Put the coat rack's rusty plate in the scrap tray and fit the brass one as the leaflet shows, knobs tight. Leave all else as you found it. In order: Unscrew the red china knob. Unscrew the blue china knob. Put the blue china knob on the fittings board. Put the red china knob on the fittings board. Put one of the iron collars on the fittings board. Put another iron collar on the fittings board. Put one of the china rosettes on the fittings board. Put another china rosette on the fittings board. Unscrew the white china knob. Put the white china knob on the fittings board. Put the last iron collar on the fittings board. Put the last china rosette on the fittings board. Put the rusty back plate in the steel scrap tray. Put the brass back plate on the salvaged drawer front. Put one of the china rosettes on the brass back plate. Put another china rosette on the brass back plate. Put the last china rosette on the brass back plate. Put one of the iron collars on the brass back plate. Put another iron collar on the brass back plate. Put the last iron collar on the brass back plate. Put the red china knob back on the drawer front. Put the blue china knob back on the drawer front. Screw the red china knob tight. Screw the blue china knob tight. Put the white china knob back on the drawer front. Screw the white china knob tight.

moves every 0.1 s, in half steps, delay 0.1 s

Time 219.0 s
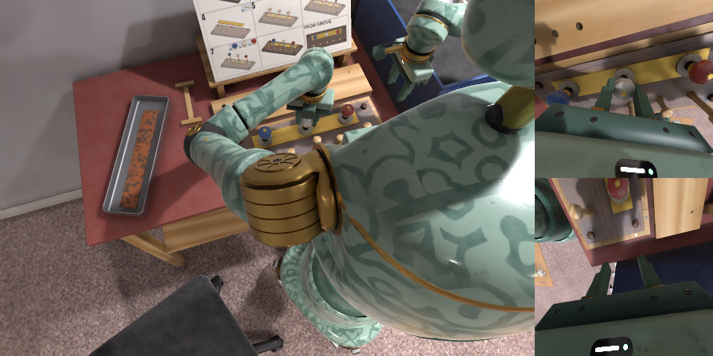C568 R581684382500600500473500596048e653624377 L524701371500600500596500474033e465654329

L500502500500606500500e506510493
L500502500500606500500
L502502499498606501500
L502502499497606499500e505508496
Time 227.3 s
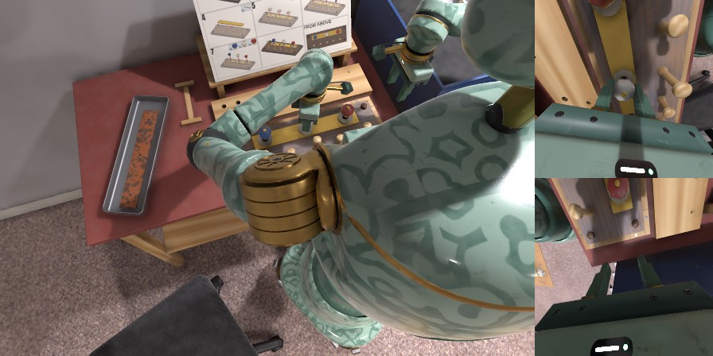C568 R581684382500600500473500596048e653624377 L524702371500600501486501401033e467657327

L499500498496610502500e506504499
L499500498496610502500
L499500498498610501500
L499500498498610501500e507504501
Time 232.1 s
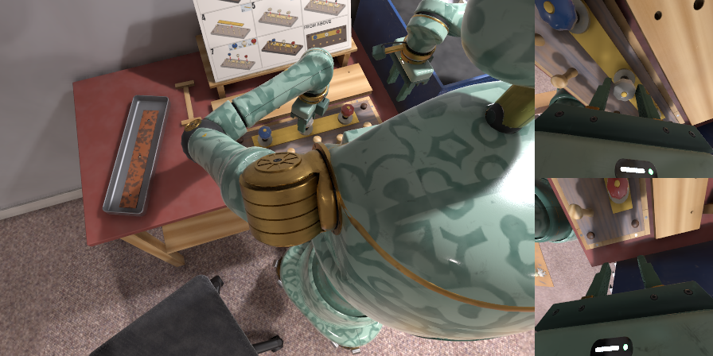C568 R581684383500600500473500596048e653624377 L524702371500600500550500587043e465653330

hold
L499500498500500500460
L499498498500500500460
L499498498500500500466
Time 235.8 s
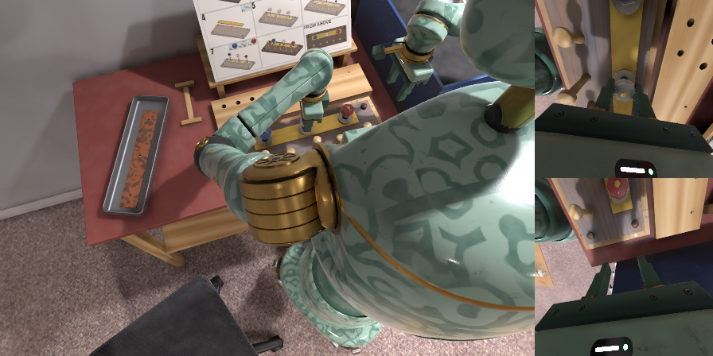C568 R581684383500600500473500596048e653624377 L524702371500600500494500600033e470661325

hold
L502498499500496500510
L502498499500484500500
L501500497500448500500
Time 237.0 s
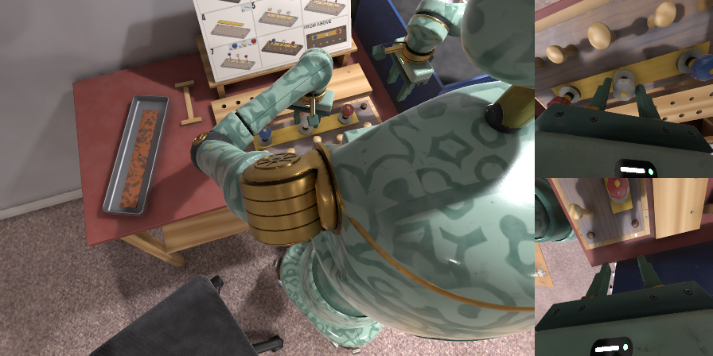C568 R581684383500600500473500596048e653624377 L524702371500600499401500514043e468658327

L500498500502390499500
L500498500500390500500e497496503
L500500500500390500500
L502500499501392502500
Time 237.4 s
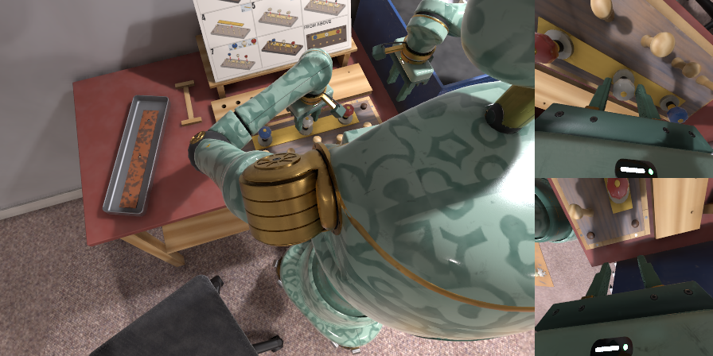C568 R581684382500600500473500596048e653624377 L524702371501600500422501437043e467658327

L499500498501392502500e499496503
L499498498500392500500
L500498500500390500500
L500500500500390500500e499496503
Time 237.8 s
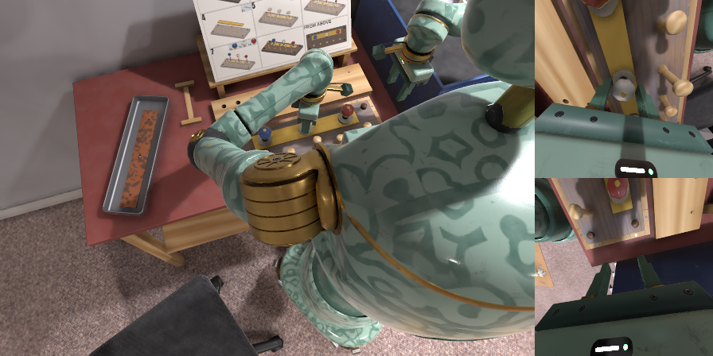C568 R581684383500600500473500596048e653624377 L524702371500600501492501400043e467657327

L500500500500390500500
L501498497500392500500
L499498498501392502500e497496503
L500500500501390502500
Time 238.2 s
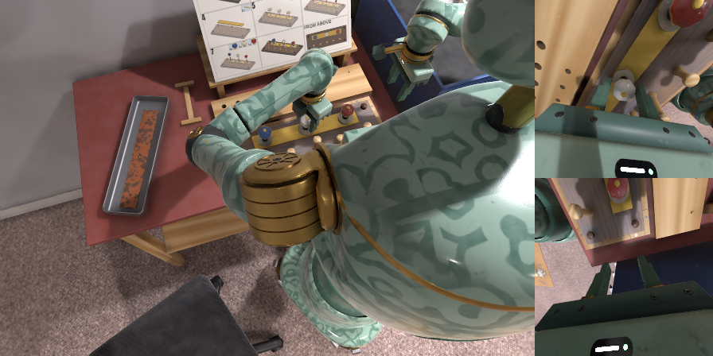C568 R581684383500600500473500596048e653624377 L524702371500600500567500426043e466655328

L500500500500390500500
L500498500500392500500e498496501
L499498498502392499500
L501500497503390501500
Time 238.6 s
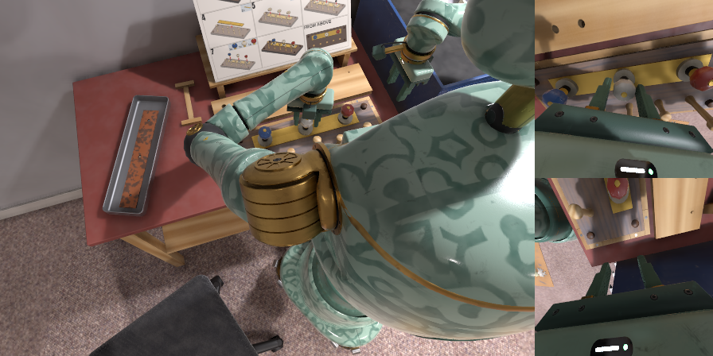C568 R581684383500600500473500596048e653624377 L524702371500600500600500499043e466655329

L502500499501390502500
L500498500500392500500e499498503
L500498500500398500500
L499498498500436500500
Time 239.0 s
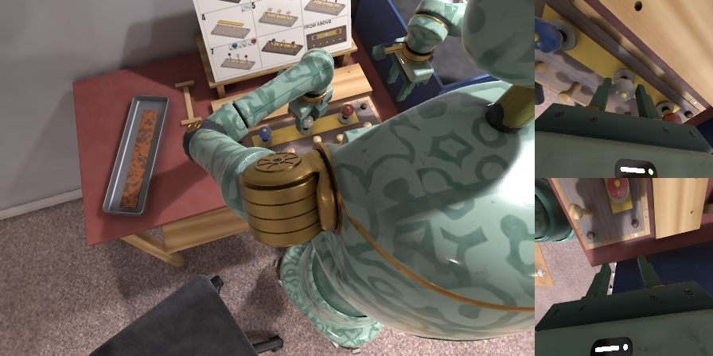C568 R581684383500600500473500596048e653624377 L524702371499600500569501572043e465653330

hold
L500500500502496499500
L500500500502500499460
L500500500500502500460
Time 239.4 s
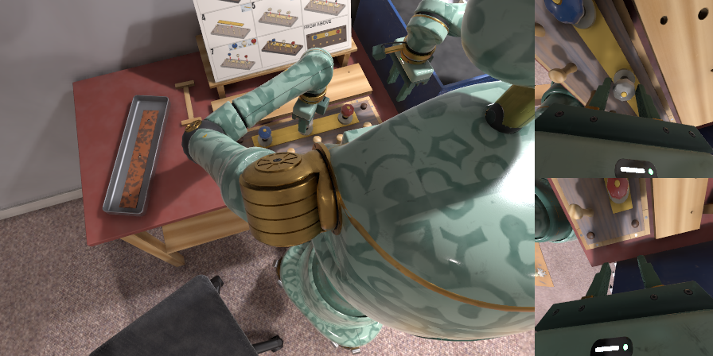C568 R581684383500600500473500596048e653624377 L524702371500600499546501589043e465653330

L499498498500502500460
L499498498500500500500
L499498498498508501500
L502500499500546500500
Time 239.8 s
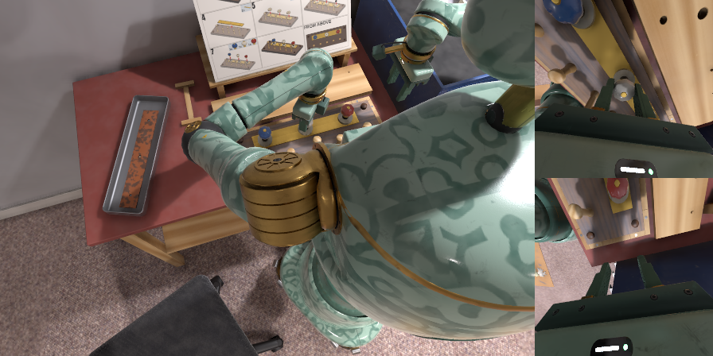C568 R581684383500600500473500596048e653624377 L524702371500600500546500589033e465653330

L502500499500586500500e505506497
L499500498498606501500
L499500498498610501500
L499500498498610501500e505508496
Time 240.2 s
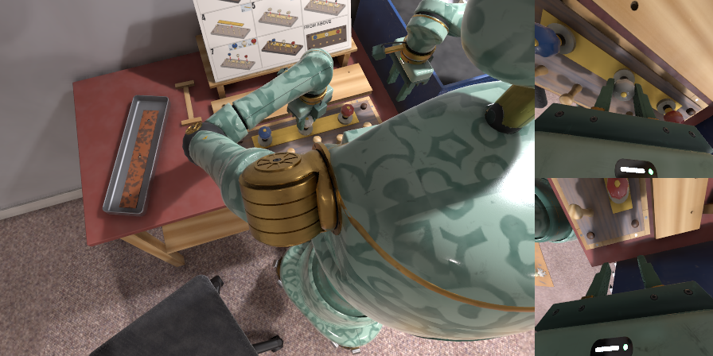C568 R581684383500600500473500596048e653624377 L524702371500600501585500553033e465654329

L499500498498610501500
L501500497498610501500
L501500497498610501500e504504498
L499500498498610501500
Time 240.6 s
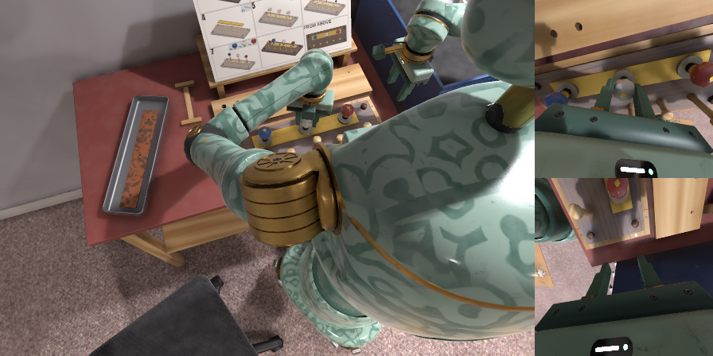C568 R581684383500600500473500596048e653624377 L524702371500600501599500484033e466655328

L499500498498610501500e505506497
L499500498498610501500
L499500498498610501500
L499500498498610501500e504504500
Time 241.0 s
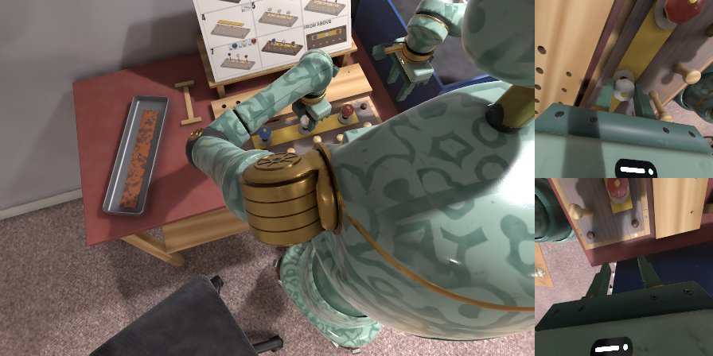C568 R581684383500600500473500596048e653624377 L524702371501600501547501412033e466656327

L499500498498610501500
L499500498498612501500e506504499
L499500498498610501500
L499500498498610501500e507504501
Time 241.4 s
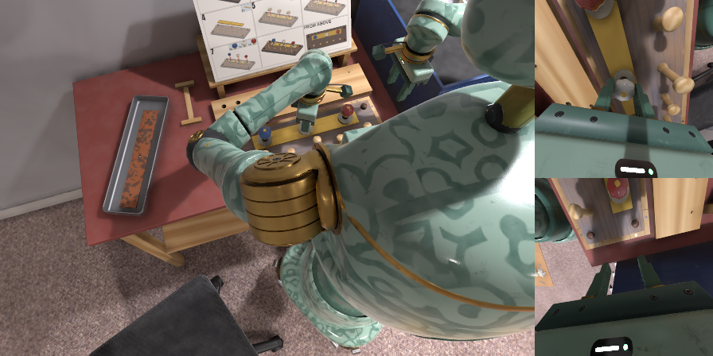C568 R581684383500600500473500596048e653624377 L524702371501600501466501406033e467657327

L499500498498610501500
L500500500499610503500
L500500500499610503500e507504501
L500500500499610503500
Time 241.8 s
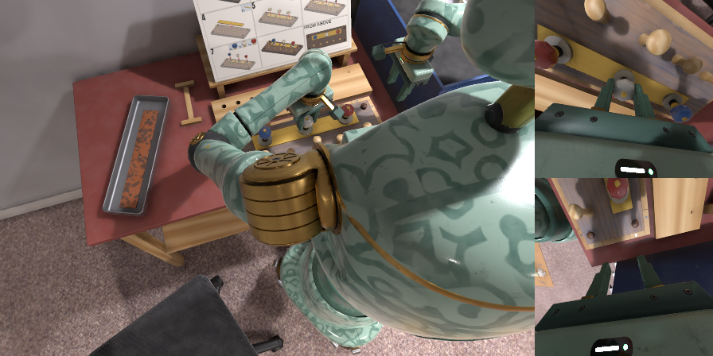C568 R581684383500600500473500596048e653624377 L524702371501600501408501460033e467658326

L500500500499610503500
L500500500498610501500e508504498
L500500500498610501500
L502500499500610500500
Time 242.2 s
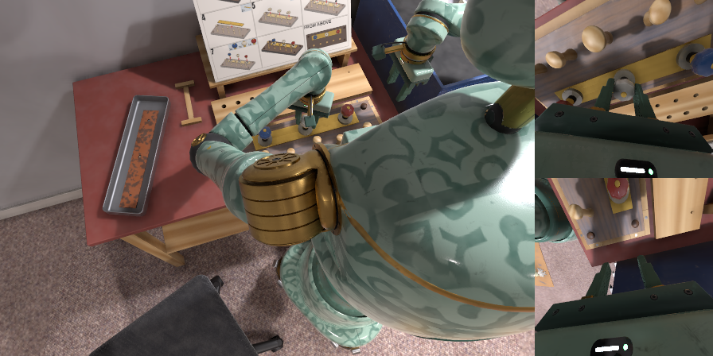C568 R581684382500600500473500596048e653624377 L524703371501600500408501540033e468659326

L502500499500610500500e506506499
L502500499500610500500
L502500499500602500500
L502500499500564500500e505506497
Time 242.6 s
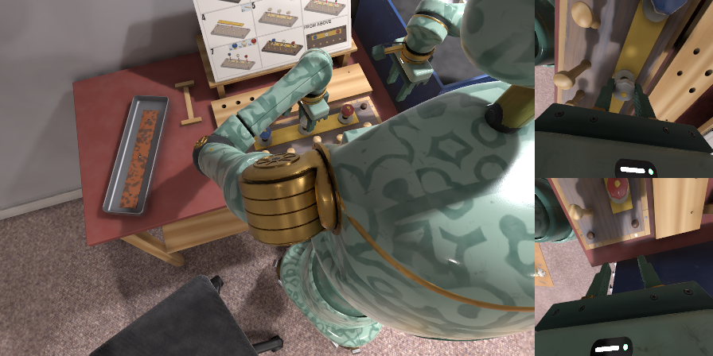C568 R581684383500600500473500596048e653624377 L524703371500600500467500594033e469660325

L502498499500524500500
hold
hold
L502498499500496500510
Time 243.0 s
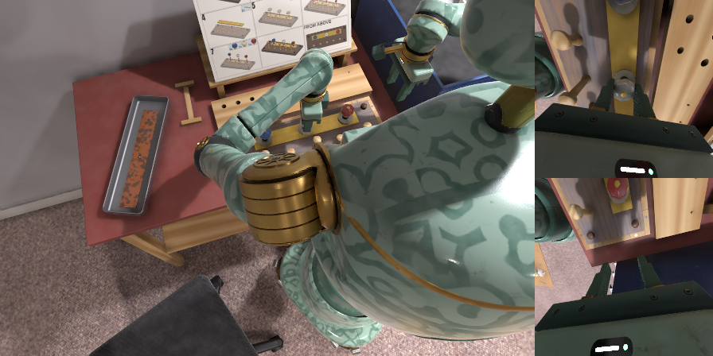C568 R581684383500600500473500596048e653624377 L524703371500600500496500600033e470661325

L502498499500486500500
L499500498500450500500
L499500498500414500500
L500500500501398502500e498496501
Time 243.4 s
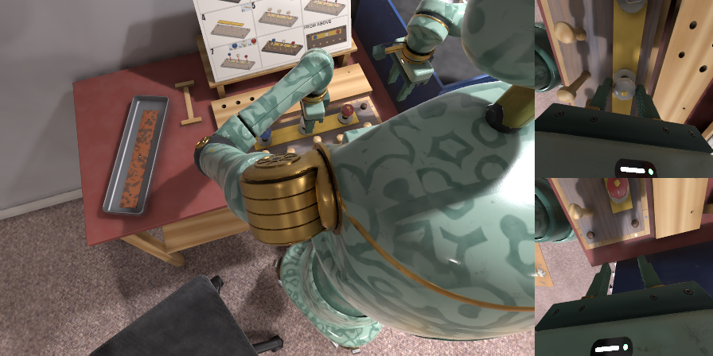C568 R581684383500600500473500596048e653624377 L524702371500600500487500599043e469660325

L500498500501396502500
L500498500500398500500
L499500498500396500500e496498502
L501500497500396500500
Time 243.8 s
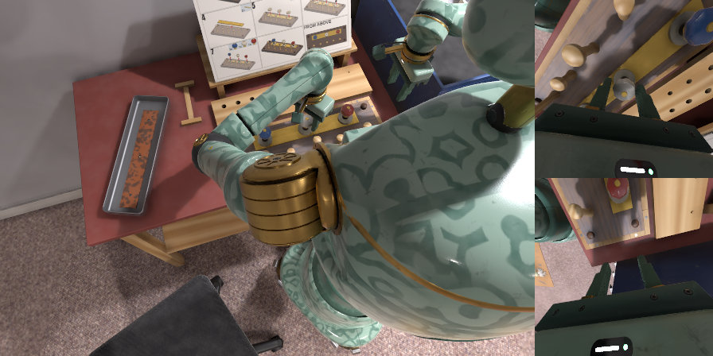C568 R581684382500600500473500596048e653624377 L524702371500600500417500556043e468659326

L502500499501396502500
L500498500501396502500e498498501
L500498500501396502500
L500498500500398500500
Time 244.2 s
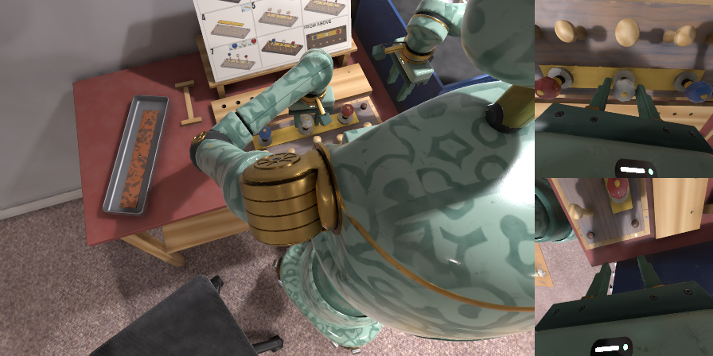C568 R581684383500600500473500596048e653624377 L524703371500600500402500481043e468658327

L500500500501396502500
L499500498501396502500e498500501
L499500498501396502500
L500498500502396499500
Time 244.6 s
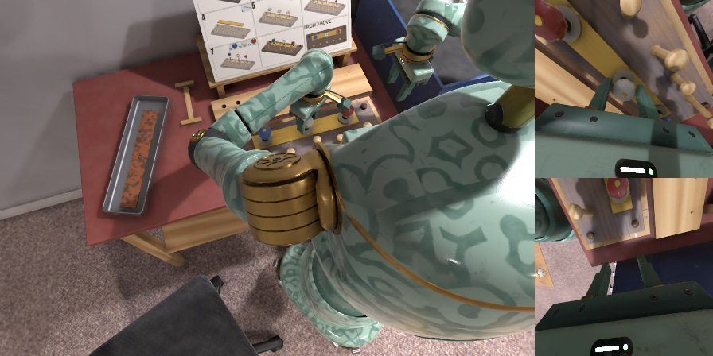C568 R581684383500600500473500596048e653624377 L524703371500600500443500418043e467657327

L500498500502396499500e498496501
L500500500500396500500
L500500500500396500500
L499498498501396502500e499496503
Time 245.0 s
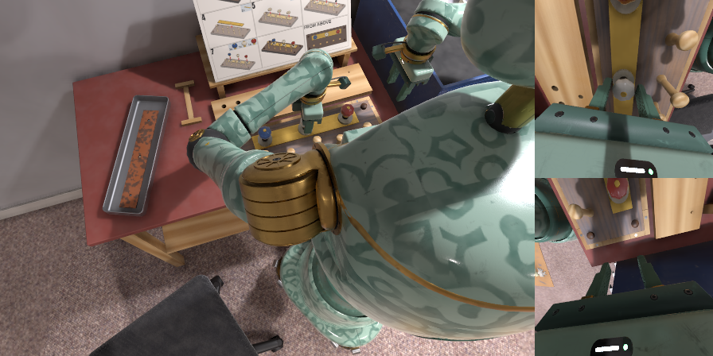C568 R581684383500600500473500596048e653624377 L524703371500600501517500401043e467657328

L499498498501398502500
L502500499500398500500
L500500500500402500500
L499500498500438500500e500500500
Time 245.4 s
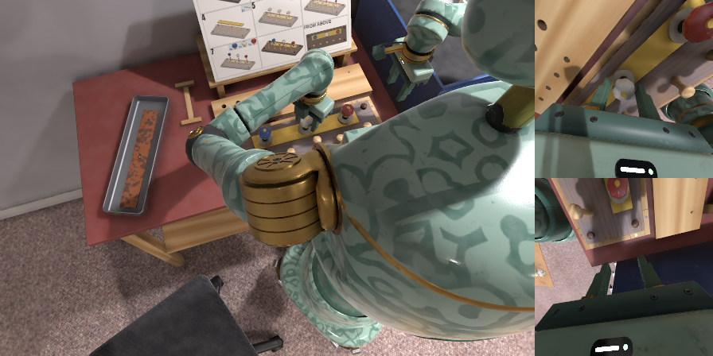C568 R581684382500600500473500596048e653624377 L524703371500600501581501441043e466655328

hold
L502498499
L500498500500500500460
L500500500500500500460
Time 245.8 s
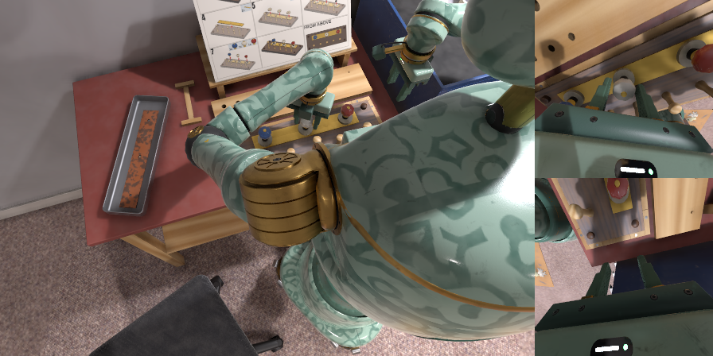C568 R581684382500600500473500596048e653624377 L524703371500600500594500465043e466655328

L500500500500500500462
hold
L500500500500508500500
L500500500500546500500
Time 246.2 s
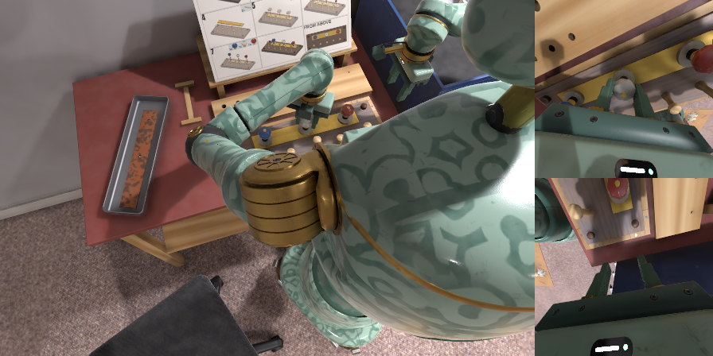C568 R581684382500600500473500596048e653624377 L524703371499600500594501466033e466655329

L500500500499588498500
L500500500499608498500e502508495
L500500500499610498500
L502500499497610499500
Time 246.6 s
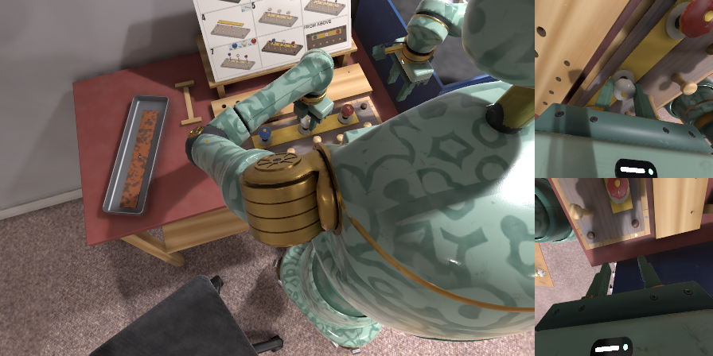C568 R581684382500600500473500596048e653624377 L524703371500600501562501422033e466656328

L502500499497610499500e505506496
L502500499497610499500
L501500497497612499500
L501500497497612499500e504504498
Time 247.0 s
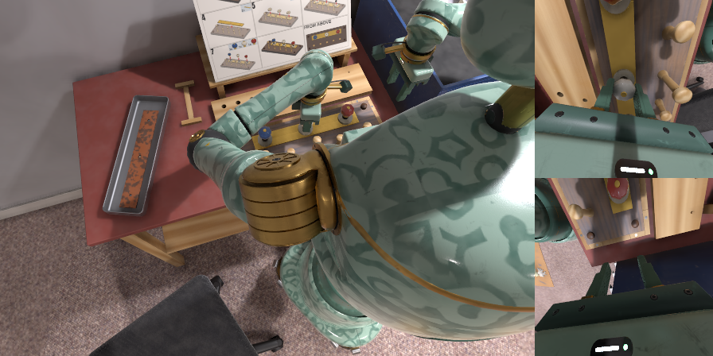C568 R581684382500600500473500596048e653624377 L524703371500600501485501401033e467657327

L501500497496612500500
L501500497496612500500e506504499
L501500497496610502500
L501500497498610501500
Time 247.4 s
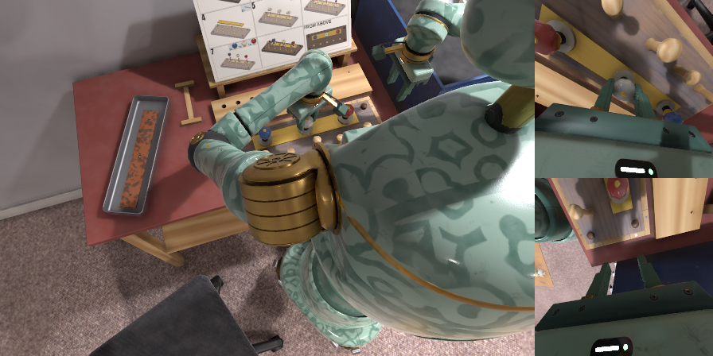C568 R581684383500600500473500596048e653624377 L524703371501600501417501445033e467658326

L501500497498610501500e507504501
L501500497498612501500
L501500497498608501500
L501500497498594501500e507504501
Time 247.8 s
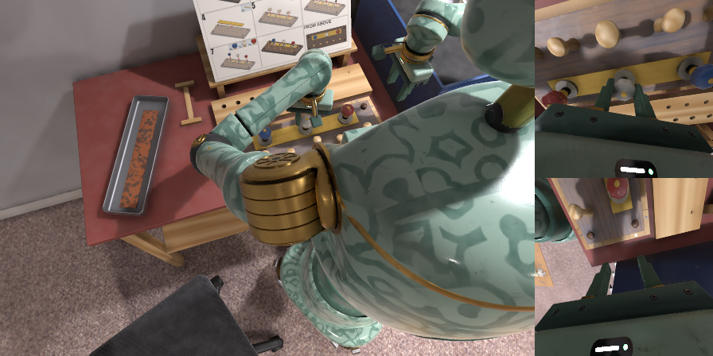C568 R581684383500600500473500596048e653624377 L524703371501600500403501524033e468659326

L501500497499578503500
L501500497499562503500
L502500499498548501500
L502500499498528501500
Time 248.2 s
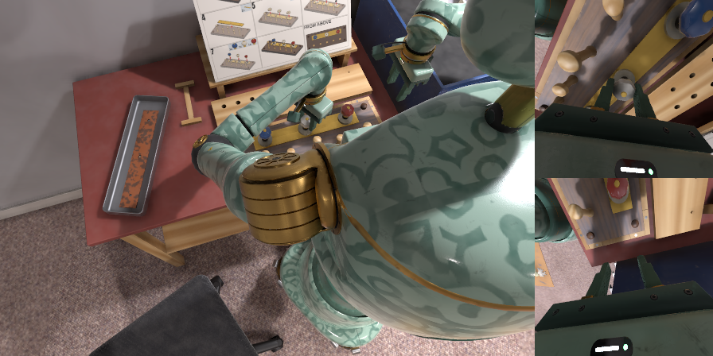C568 R581684383500600500473500596048e653624377 L524703371501600500430501571033e469660326

L501500497500512500500
hold
hold
L502500499500518500500
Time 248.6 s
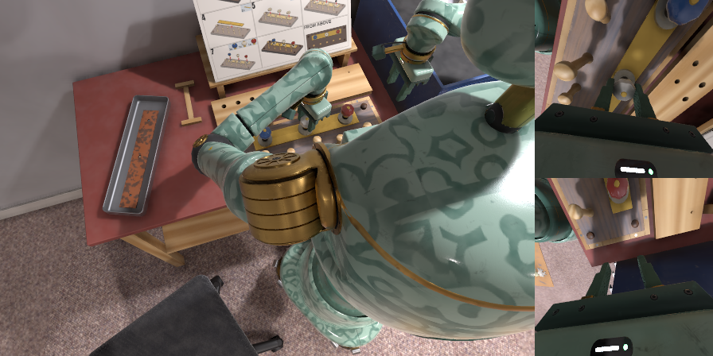C568 R581684383500600500473500596048e653624377 L524703371500600500443500582033e469660326

L502500499500538500500e505504497
L502500499500546500500
L501500497500544500500
L501500497500530500500
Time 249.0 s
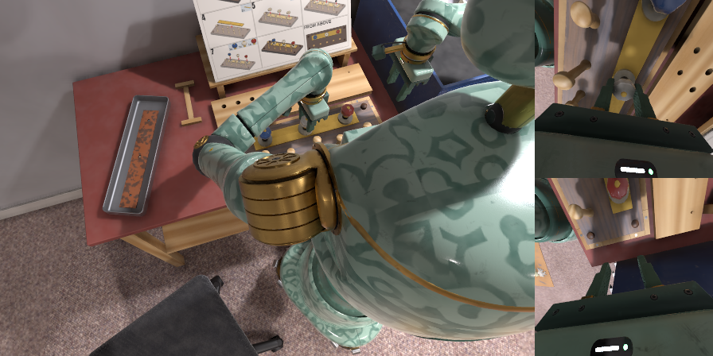C568 R581684383500600500473500596048e653624377 L524703371500600500462500593033e469660325

hold
hold
L502500499500502500514
hold
